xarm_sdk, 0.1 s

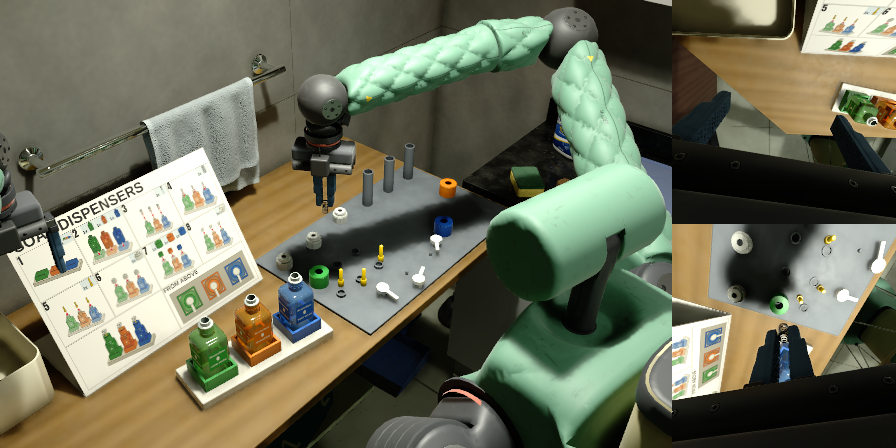R 621 0 1031, 0 0 -100, -75 -66 1, 11. L 598 557 1137, 0 0 -100, 0 -100 0, 110. Camera -268 643 1776, 64 -48 -59, -61 -80 -1
right.set_servo_cartesian([620.7, 0.2, 1031.3, 179.7, 0.0, -48.3])
right.set_gripper_position(84)
left.set_servo_cartesian([598.1, 557.2, 1137.0, -180.0, 0.2, 0.1])
left.set_gripper_position(850)

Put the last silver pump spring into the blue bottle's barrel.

right.set_servo_cartesian([586.5, 53.0, 1033.3, 180.0, 0.1, -35.9])
right.set_gripper_position(66)
left.set_servo_cartesian([598.2, 557.3, 1137.2, -179.9, 0.1, 0.1])
